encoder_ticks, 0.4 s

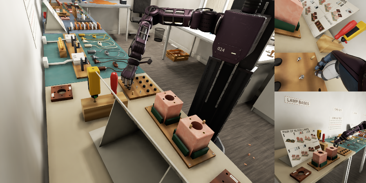R joints 87 71 -118 102 64 -26 27, 486 -301 36, 0 0 -100, 94 35 0, 0, tips 13 32 104, 20 45 106, 5 46 105, -8 34 53, -18 34 47. Torso joints 635. Base. Camera 1009 210 519, -62 -54 -57, -70 70 10
3039,2852,710,3206,2772,1757,2357,0,13,32,104,20,45,106,5,46,105,-8,34,53,-18,34,47,635,0,0,2048

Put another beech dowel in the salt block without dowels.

3113,2884,745,3282,2818,1650,2343,0,13,36,103,20,42,105,5,44,105,-8,34,53,-18,34,48,635,0,0,2048
